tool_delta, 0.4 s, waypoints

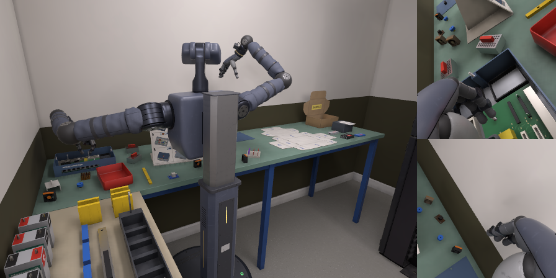R 125 85 1531, 0 100 0, -84 0 55, 96, tips 15 -12 123, 21 106 124, 4 106 125, -13 107 122, -28 104 102. L -655 466 1208, -1 100 -5, -87 -3 -49, 21, tips 15 -29 124, 24 -65 125, 6 -65 125, -10 -41 66, -21 -39 60. Base. Camera 547, 0 31 95, 100 -1 0

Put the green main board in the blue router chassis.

R500500500t500500500 L499470480501499468499t500501500i500500500r500500499l500500500 B500500500
